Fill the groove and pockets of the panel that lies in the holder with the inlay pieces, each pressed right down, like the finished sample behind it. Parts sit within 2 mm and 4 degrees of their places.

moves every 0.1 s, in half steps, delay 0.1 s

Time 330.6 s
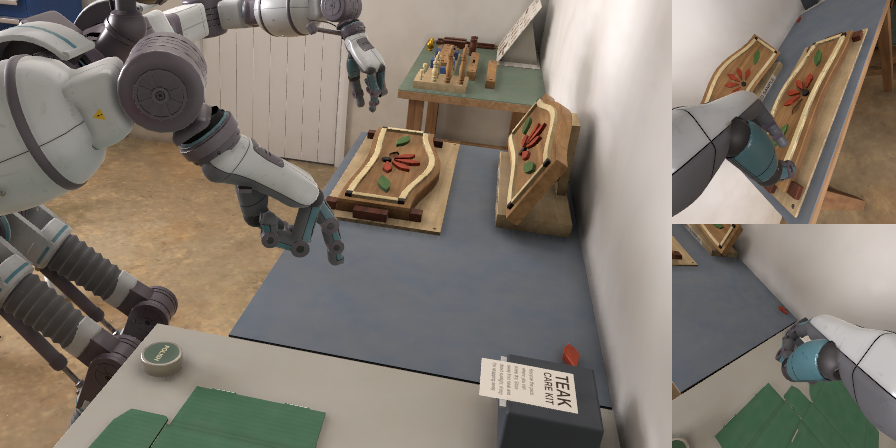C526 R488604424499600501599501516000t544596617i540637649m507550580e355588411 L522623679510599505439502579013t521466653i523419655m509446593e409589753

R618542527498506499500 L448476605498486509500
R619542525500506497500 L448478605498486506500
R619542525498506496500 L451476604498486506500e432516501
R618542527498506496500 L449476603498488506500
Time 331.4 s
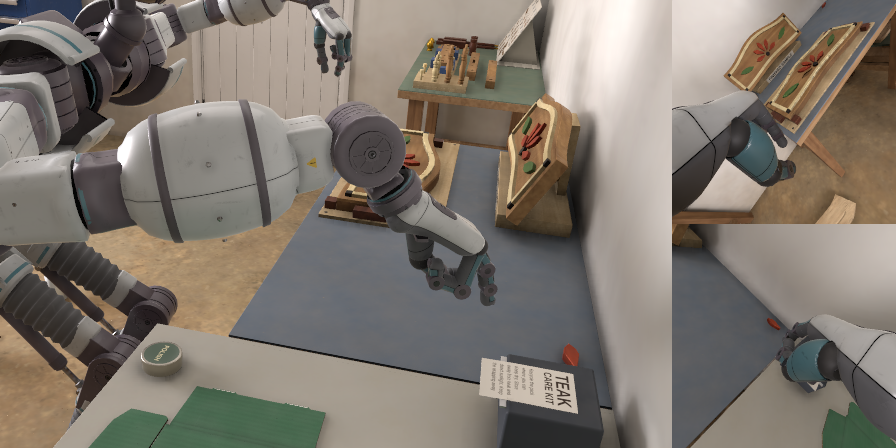C526 R538622435499600500600501508000t544596617i540637649m507550580e399583412 L500613724502600501424501566013t521466653i523419655m509446593e379599753

R619540525e607500534 L463482576499494504500
R619542525500504497500 L475488552500496503500
R613544523500504497500 L488494527
R602552521498504496500 L495498509502498501500
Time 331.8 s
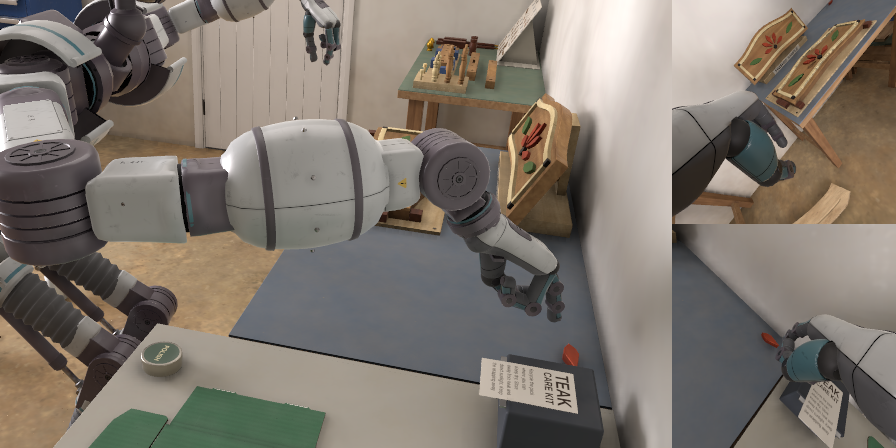C526 R564631441499600500600501505000t544596617i540637649m507550580e423583419 L493610738501600500422501563013t521466653i523419655m509446593e373601752

R575548515498504496500e563512534
R541540510 L500500500
R514524501
hold
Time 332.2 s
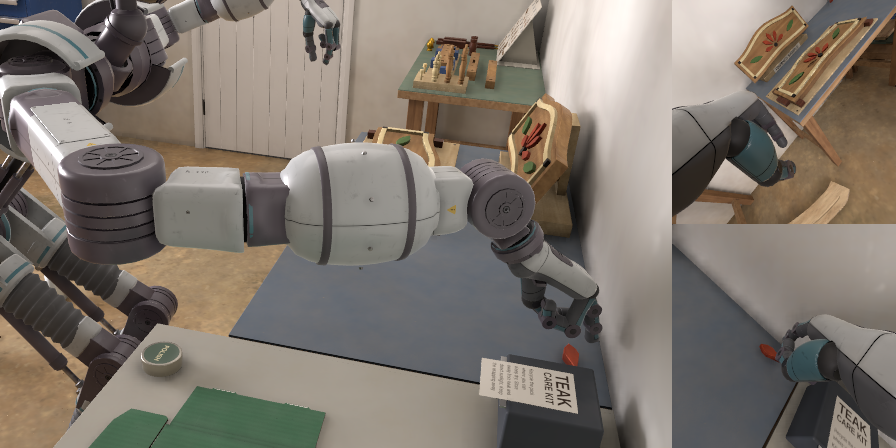C526 R577641444500600500600500503000t544596617i540637649m507550580e438586427 L493610738500600500422500562013t521466653i523419655m509446593e372601752

hold
R500500500
hold
hold
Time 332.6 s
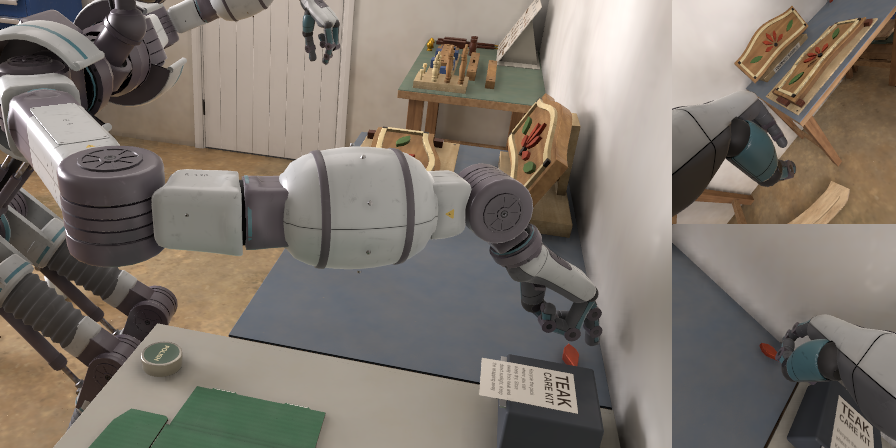C526 R577641444501600500600499503000t544596617i540637649m507550580e438587427 L492609738500600500422500562013t521466653i523419655m509446593e372601752

R509518520
R516538537499500502500
R514544530
R505536509
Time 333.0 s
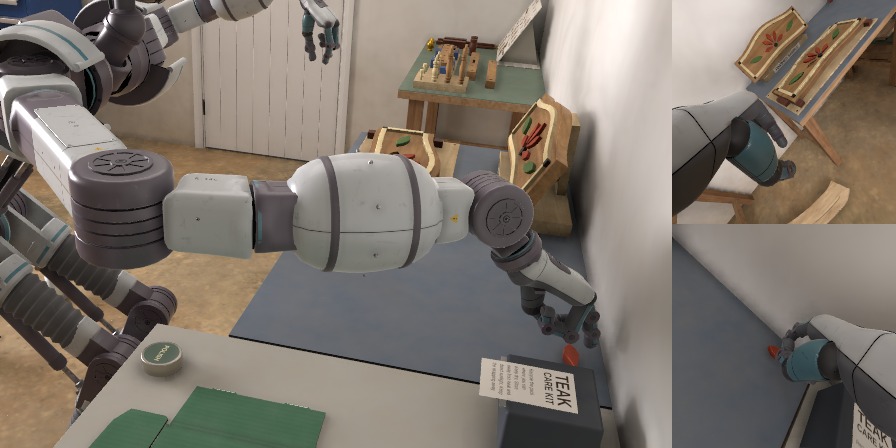C526 R579646449500600499600500503000t544596617i540637649m507550580e441588428 L492609738500600500422500562013t521466653i523419655m509446593e372601752

R498524499
R496514499
R494506501
R490504502
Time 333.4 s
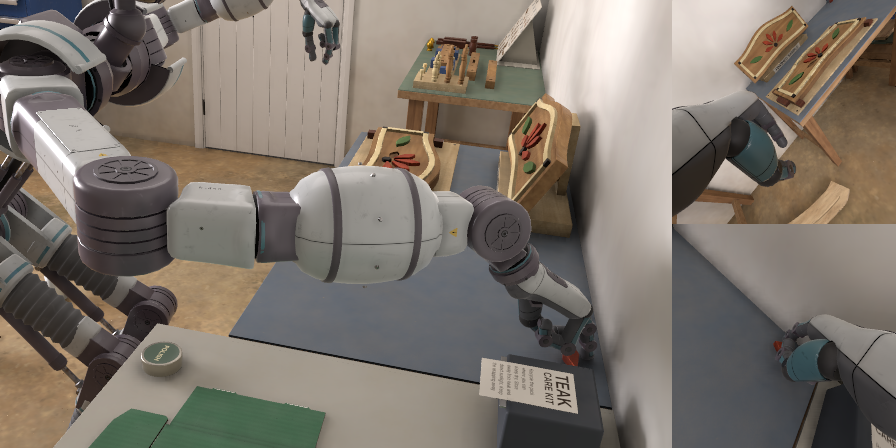C526 R579651449500600499600500503000t544596617i540637649m507550580e441590429 L492609738500600500422500562013t521466653i523419655m509446593e372601752

R482500503e483492489
R475500502
R473500501
R476500501 L500498500
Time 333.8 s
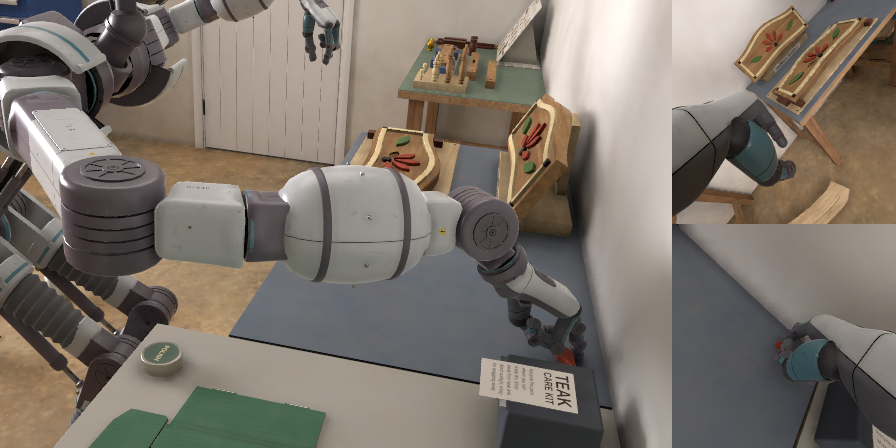C526 R575651450500600499600500503000t544596617i540637649m507550580e438590427 L492609738500600500422500562013t521466653i523419655m509446593e373601752

R483500502500500500500
R492498501
R499494502
R504486498
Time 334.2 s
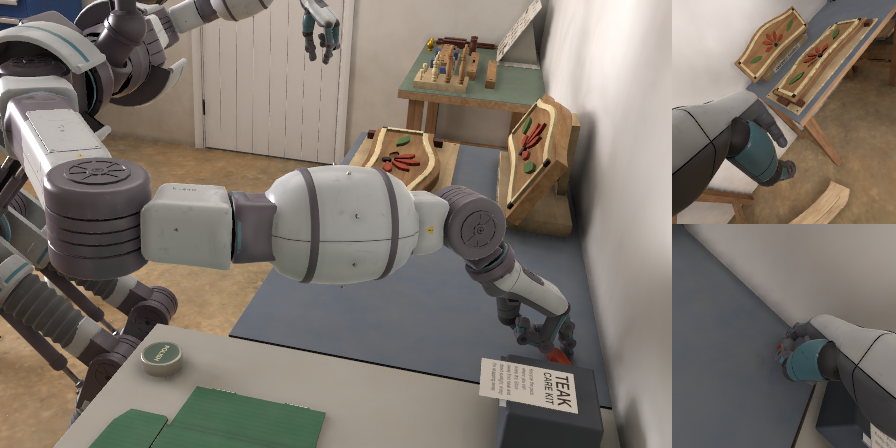C526 R572651450501600499600499503000t544596617i540637649m507550580e434590425 L492609738500600500422500562013t521466653i523419655m509446593e373601752

R506466499
R501444496
R484428466e482472490
R470428439
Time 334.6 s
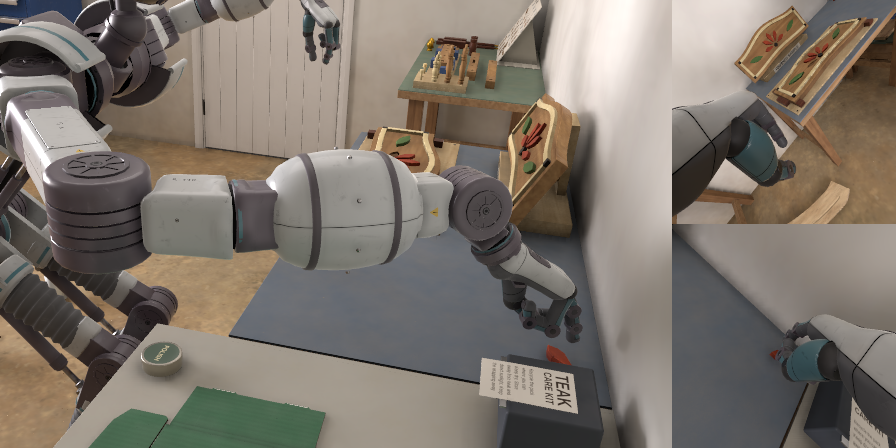C526 R572642449501600499600500503000t544596617i540637649m507550580e435588425 L493609738500600500422500562013t521466653i523419655m509446593e373601752

R475454451
hold
hold
R502502501
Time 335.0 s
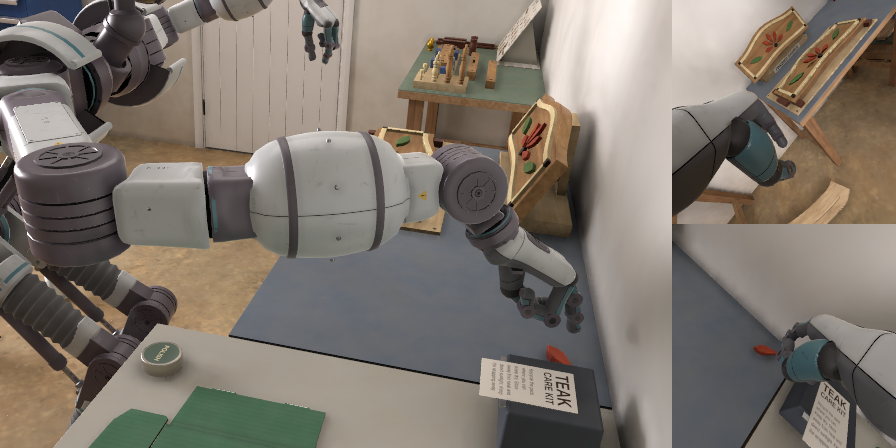C526 R568634441501600499600499503000t544596617i540637649m507550580e430584422 L492609738500600500422500562013t521466653i523419655m509446593e373601752

hold
R498498499t500492510i497499501m500500501
Rt496466529i491497502m501501504
Rt489432538i487495503m501501507
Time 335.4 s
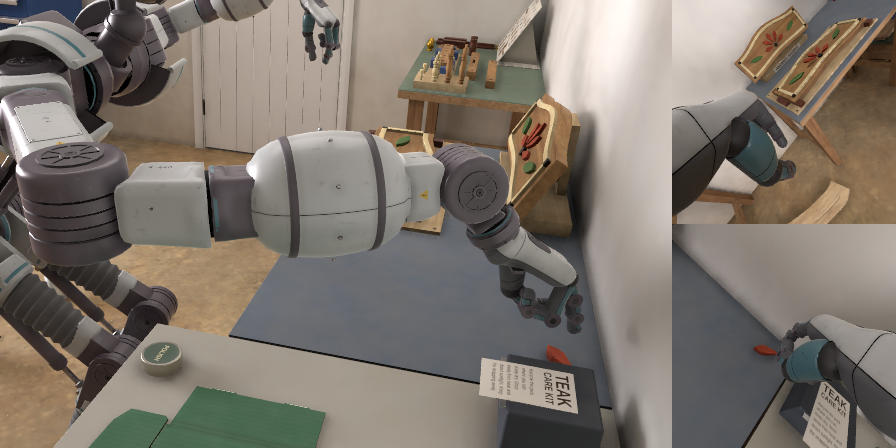C526 R568634441500600499600500503000t544592622i539636650m507550581e430584422 L492609738500600500422500562013t521466653i523419655m509446593e373601752

Rt480405526i489494503m501503510
Rt483427511i491495502
Rt487452497i494497501m500503506
Rt494479495m500502503
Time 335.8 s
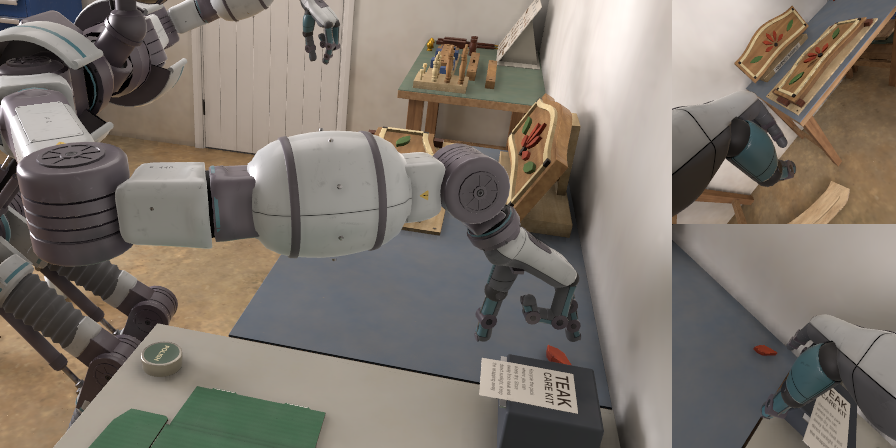C526 R568634441500600499600500503071t526500656i525631653m508553591e430584422 L493609738500600500422500562013t521466653i523419655m509446593e373601752

Rt497490497i498499500
Rt499501500i499499500
R492500504t499507501i499496501
R482502509500498500500t500511501i500494501
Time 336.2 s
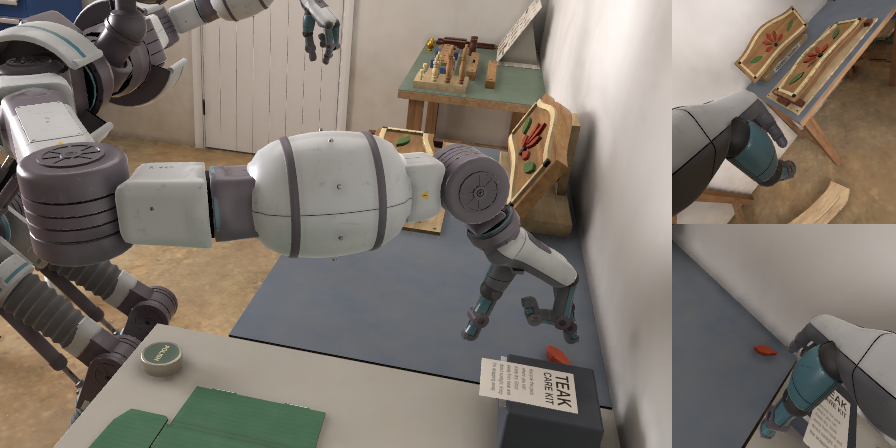C526 R568634441500600499600500503081t522489653i522626654m508554593e430584422 L493609738500600500422500562013t521466653i523419655m509446593e373601752

R467504515500496500500t500511500i500493500
R454506522500492500500t500511500i500493500
R447508529500490500500t500511500i500493499
R454510534502488501500t500511500i500493499e463500485
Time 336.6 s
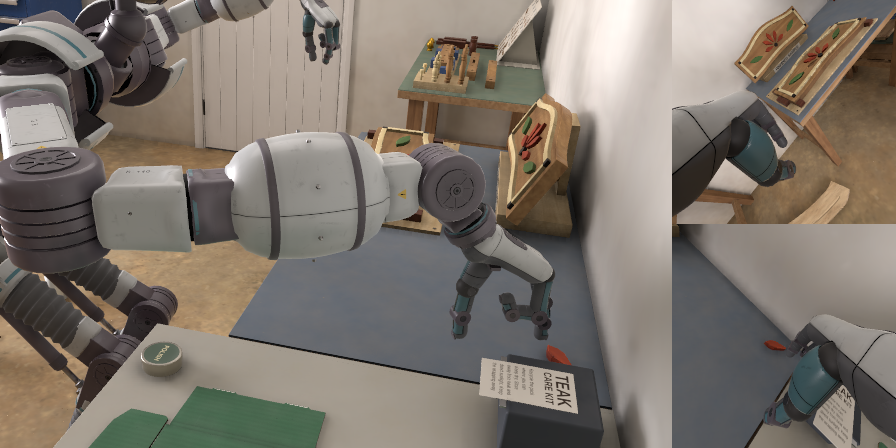C526 R560635445501600498600499507062t522503653i522615655m508554593e424585420 L493609738500600500422500562013t521466653i523419655m509446593e373601752

R492512529502488501500t500512500i500491499e500498500
R535514521502486501500t500511500i500490500e537500515
R562514510502486501500t500510500i500490500
R570510500502486501500t500509500i500489500
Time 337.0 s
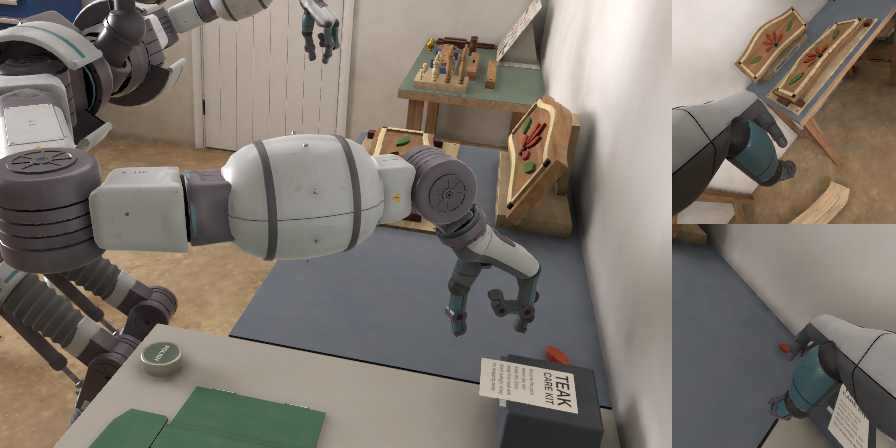C526 R561638451501600499599500517043t522516653i522604655m508554593e423585419 L492609738500600500422500562013t521466653i523419655m509446593e373601752

R569504495500488500500t500508500i500489500
R565504494498488499500t500508500i501489500
R563502495500490497500t500509500i501489500
R558504496501492498500t500500499i500498500e556502536
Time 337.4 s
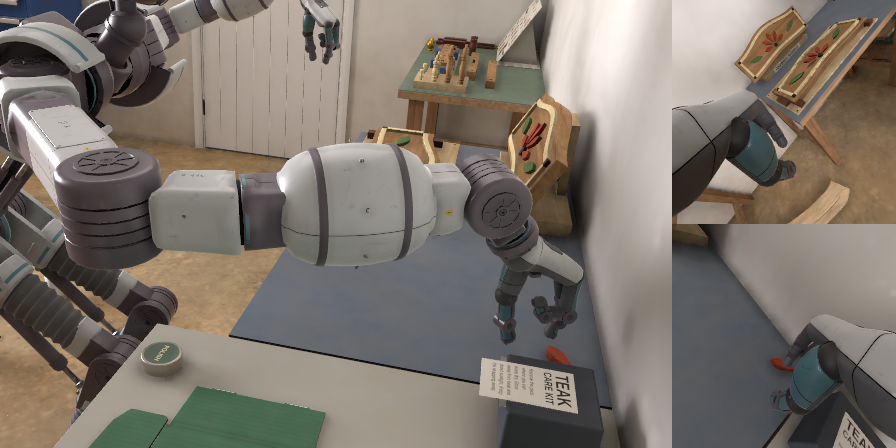C526 R576639449500600499597500526026t522526653i522591655m508554593e438587426 L492609738500600501422500562013t521466653i523419655m509446593e373601752

R541502497500494500500t500504499i500495499m500500497
R525502498t500499500i500498500m500501500
Rt500503500i500496500m500500501
R503500500t500503501m500500502
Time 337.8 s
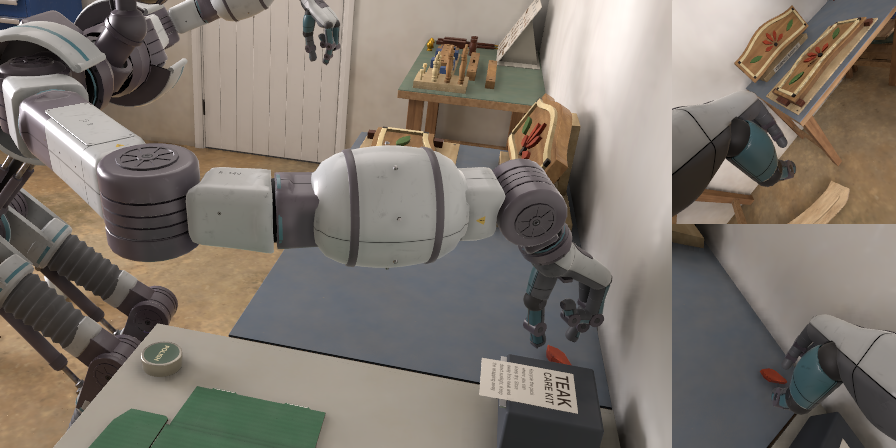C526 R584640449500600500596500529021t522529653i523586654m509555592e447588433 L493609738500600500422500562013t521466653i523419655m509446593e373601752

Rt500502500
Rt500505499i501495499m500500497
Rt500501500i500499500m500501500
Rt500503500i500498500m500500499
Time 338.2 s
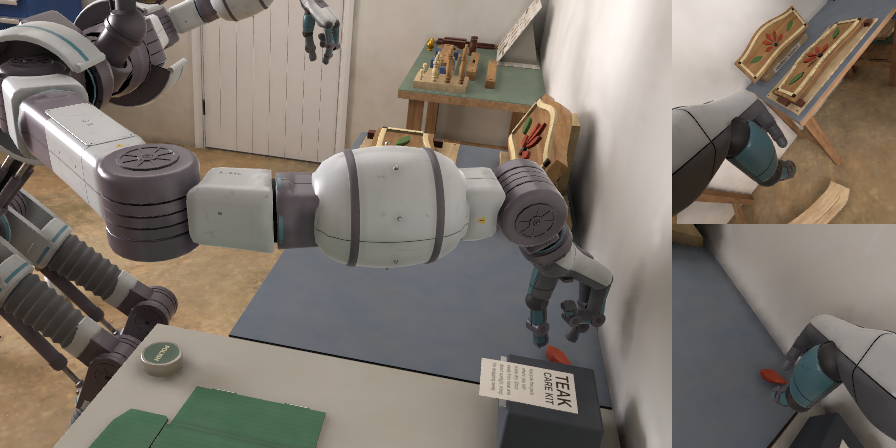C526 R584640449500600499596500529015t522533653i523582654m509554592e448588433 L493609738500600500422500562013t521466653i523419655m509446593e373601752

R505506507t500498500i500502500m500500502
R513518521t500499500i500501500
R516530528t500499500
R512536517498500499500t500504500i500497500m500500498
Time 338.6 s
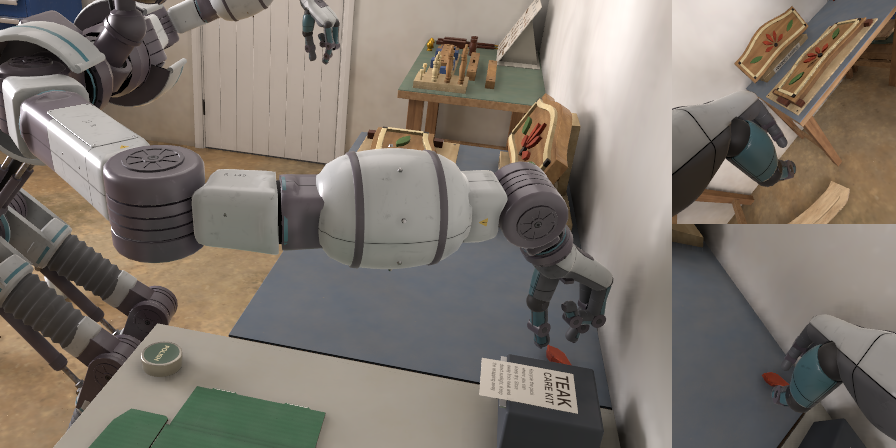C526 R586642452500600500596500529016t522532653i523583654m509554593e449589434 L492609738500600500422500562013t521466653i523419655m509446593e373601752

R505534507t500501500i499500500m499500500
R500530503m499500500
R500520500t500503500i500497500m500500499
Rt499500500i500500501m500500501
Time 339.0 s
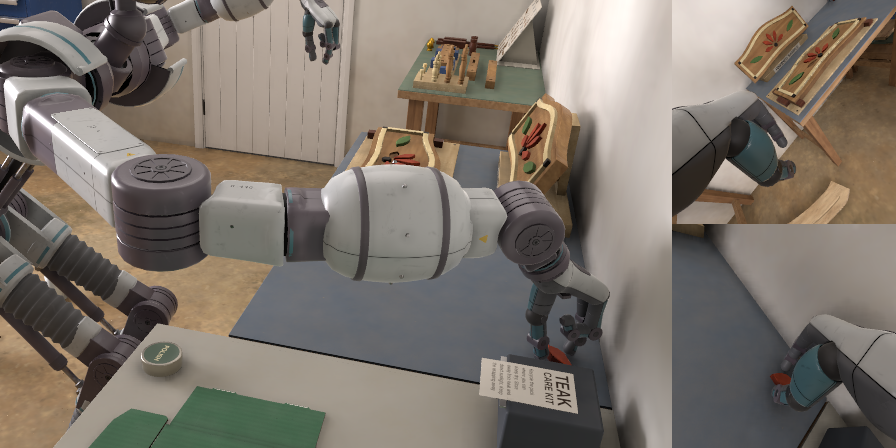C526 R587649453501600499596500529015t522534653i523583654m508554593e450592435 L492609738500600500422500562013t521466653i523419655m509446593e373601752

Rt500501500i500499500m501500500
Rt500503499i501497499m500500498
Rt500505499i500496499m500499496
Ri500496499m500500496
Ri500498500m500500496
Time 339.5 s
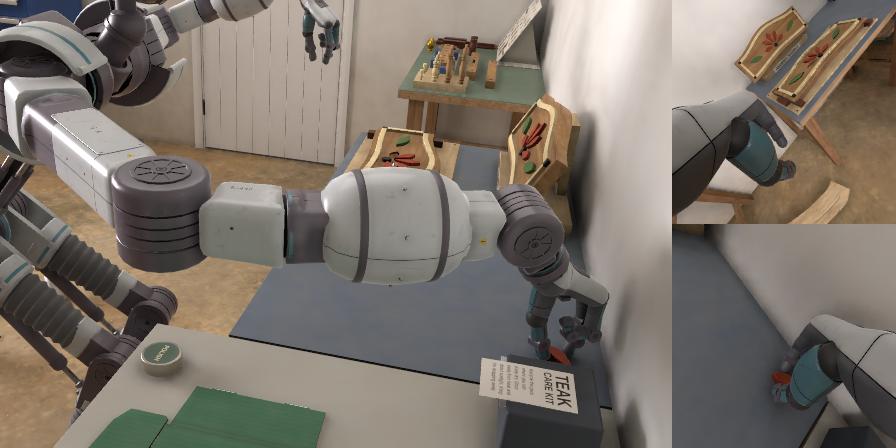C526 R587650453501600499596500529009t522537652i524579654m508554590e450592435 L492609738500600500422500562013t521466653i523419655m509446593e373601752

Rm500500496
Rm500500496
hold
hold
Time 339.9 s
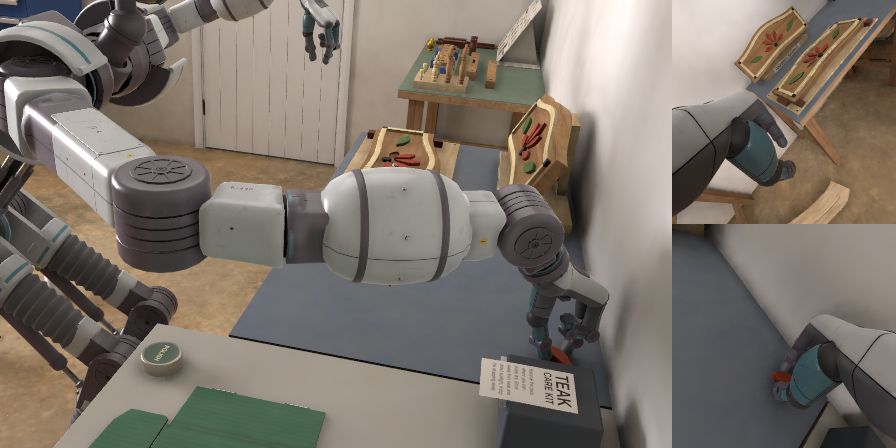C526 R587650453501600499596500529007t522539652i524578654m509554585e450592435 L492609738500600500422500562013t521466653i523419655m509446593e373601752

R500498500
Rm500500501
R500498500
hold
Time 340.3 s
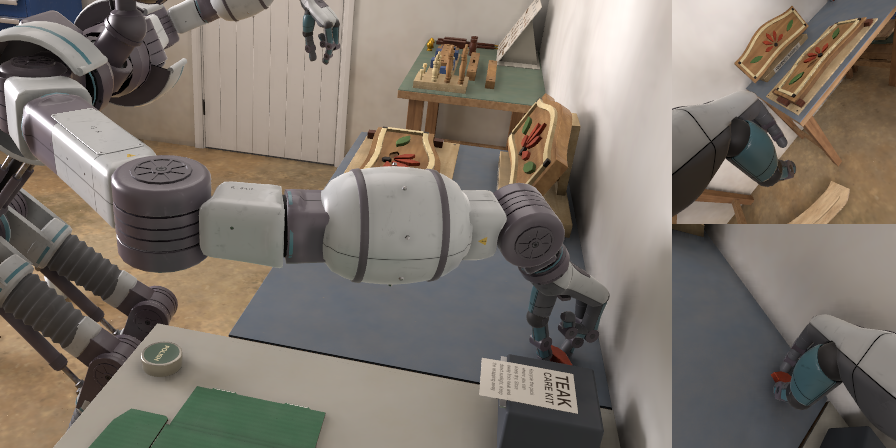C526 R587649453501600499596500529007t522539652i524578654m509554584e450592435 L493609738500600500422500562013t521466653i523419655m509446593e373601752

hold
R500494500
R500486500
R500476500e498484499
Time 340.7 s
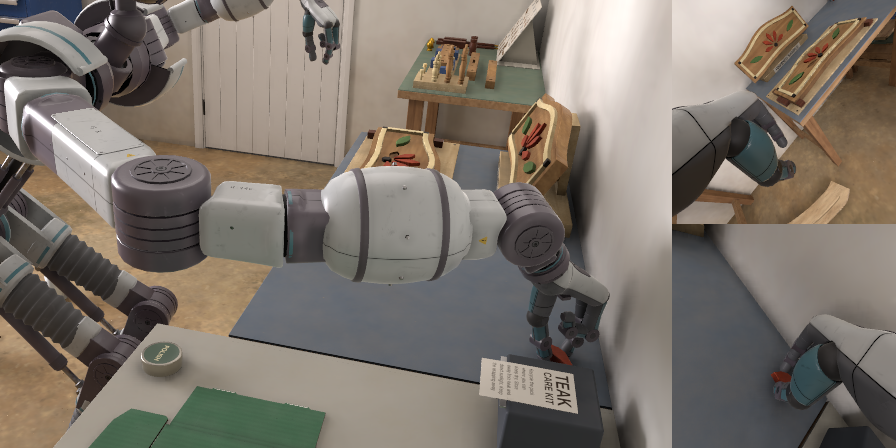C526 R587649453501600499596500529007t522539652i524578654m509554585e450592435 L493609738500600500422500562013t521466653i523419655m509446593e373601752

R499466504e498478499
R496444517e498474499
R491430536503504500500t500498501i500501501m500500508e494468495
R483448571502508501500t500501501i500498501e489472494
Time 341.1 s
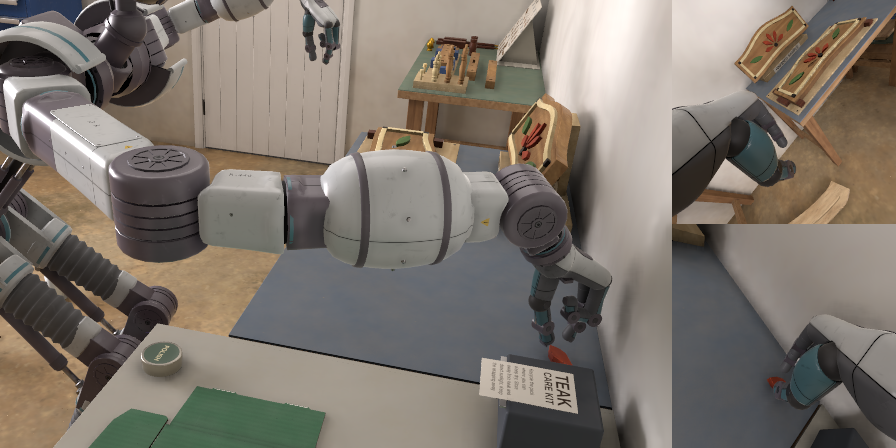C526 R587641455501600499596499529006t522539652i524578654m509554585e450588435 L493609738500600500422500562013t521466653i523419655m509446593e373601752

R476474602502510501500e489480494
R473492618502510501500t500503501i500495500e498486499
R472500619502512501500t500504500i501494500e505484504
R476502602503510503500t500504500i501494500
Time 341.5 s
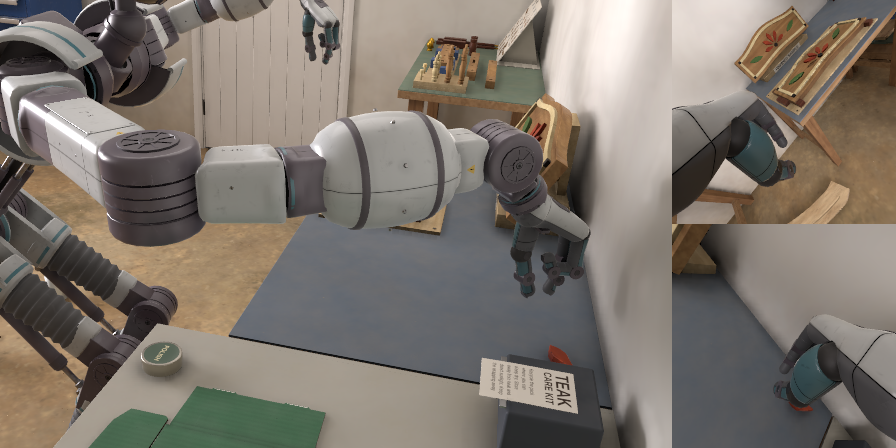C526 R582633475501600501597499523004t522540653i524576655m509554593e448583434 L492609738500600500422500562013t521466653i523419655m509446593e373601752

R488498552t500505500i501494500
Rt500504500i501494500
R501502496t500504500i501494500
Rt499505500i500496500
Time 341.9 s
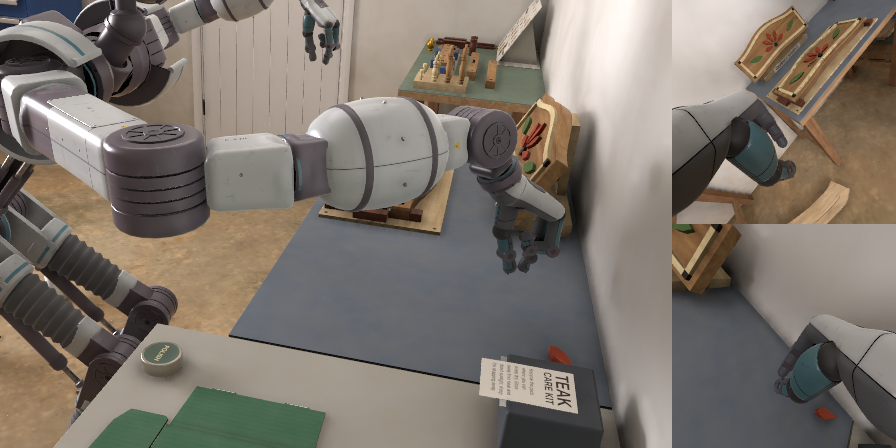C526 R579633488500600502598500518000t522545653i525569655m509554593e449581435 L492609739500600500422500562013t521466653i523419655m509446593e373601752

Rt500504500
Rt500505500
R501500493t500502500i500501500
R503500477t500494500i499510501
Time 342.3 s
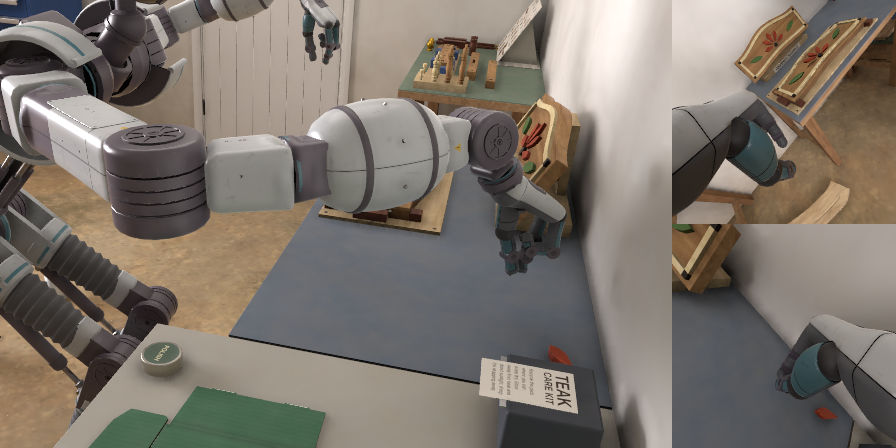C526 R579634488500600502598500518000t521548654i525565655m509554593e449582435 L492609738500600500422500562013t521466653i523419655m509446593e373601752

R508498449500498500500t500486499i498516500
R511498421498496499500t500485499i498517499
R514500398498494499500i498514498e489504491
R516502389498492499500e492504494
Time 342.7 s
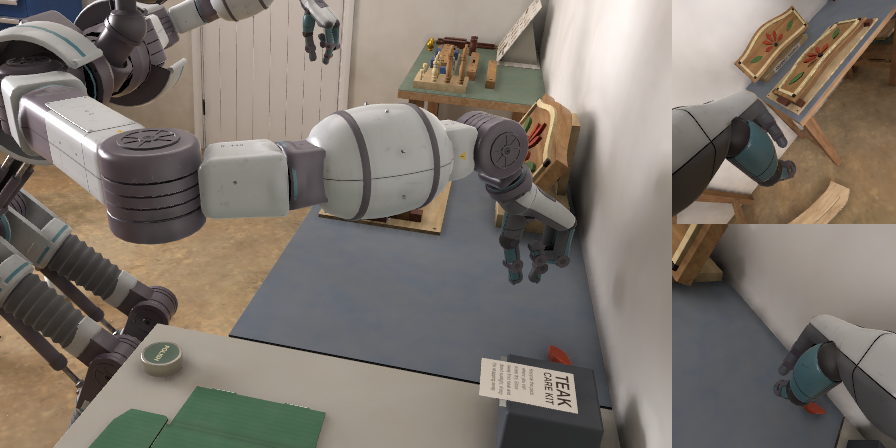C526 R580633478500600501598500520007t521538653i524576656m509554593e448583433 L493609739500600500422500562013t521466653i523419655m509446593e373601752

R518506390498494499500e497510497
R514518398497494500500i500501500e502516501
R511522426
R506528461
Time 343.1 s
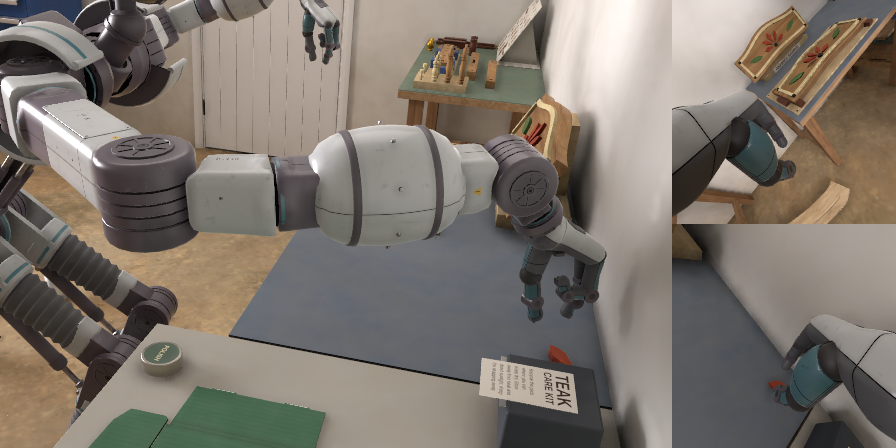C526 R584635454500600500597500525016t521533653i523584655m509554593e447585433 L492609738500600500422500562013t521466653i523419655m509446593e373601752

R503522487498500499500
R501508498
hold
hold
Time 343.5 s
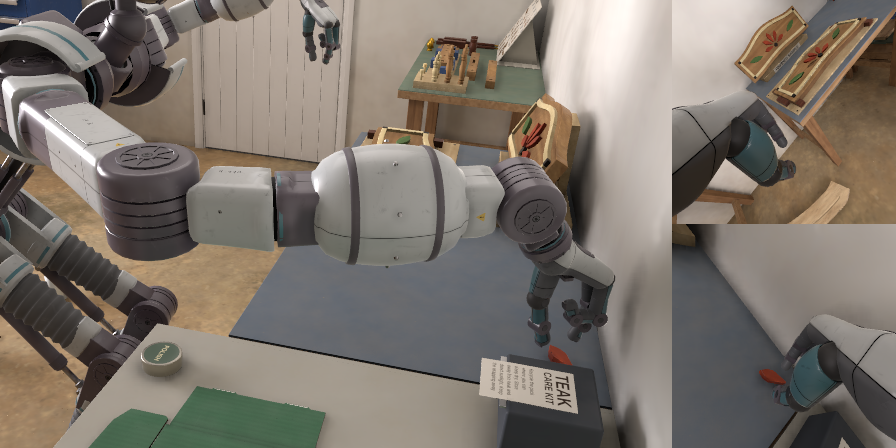C526 R585639449500600499597500525017t521532653i523584655m509554593e447587433 L493609738500600500422500562013t521466653i523419655m509446593e373601752

R502504504
R510516516
R518528528t500502500i500499500
R517536524
